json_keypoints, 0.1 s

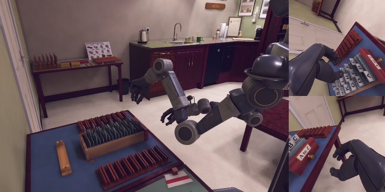R 506 99 43, 32 74 -59, 92 -39 0, 28, tips 15 26 124, 24 69 126, 6 68 125, -10 40 66, -21 39 60. L 595 254 213, 17 39 -91, -92 39 0, 20, tips 16 -29 125, 24 -64 125, 6 -64 125, -10 -40 66, -21 -40 59. Base. Camera 53 914 600, 55 -74 -39, -80 -60 1
{"right": {"points": [467.3, 9.8, 113.8, 483.9, 108.1, 43.0, 527.7, 89.3, 43.2], "thumb": [14.9, 25.6, 124.1], "index": [23.7, 68.5, 125.5], "middle": [6.3, 67.9, 125.1], "ring": [-9.8, 40.3, 66.2], "little": [-21.1, 38.6, 59.8]}, "left": {"points": [575.2, 207.3, 321.5, 576.6, 261.8, 212.7, 613.7, 246.0, 212.8], "thumb": [15.5, -29.0, 124.7], "index": [24.0, -64.3, 125.5], "middle": [6.1, -64.4, 125.5], "ring": [-9.8, -40.3, 65.9], "little": [-21.2, -39.6, 59.2]}, "base": [0.0, 0.0, 0.000]}

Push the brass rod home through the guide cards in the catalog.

{"right": {"points": [467.1, 7.3, 114.7, 483.5, 105.6, 43.7, 527.4, 86.8, 43.9], "thumb": [15.0, 25.7, 124.2], "middle": [6.2, 68.0, 125.0], "ring": [-9.8, 40.4, 66.1], "little": [-20.9, 38.5, 59.9]}, "left": {"points": [575.7, 207.5, 321.1, 577.2, 262.0, 212.4, 614.0, 246.4, 212.4], "index": [23.9, -64.4, 125.5], "middle": [6.1, -64.0, 125.4], "ring": [-9.9, -40.2, 65.5], "little": [-21.0, -39.6, 58.8]}, "base": [0.1, 0.2, 0.000]}
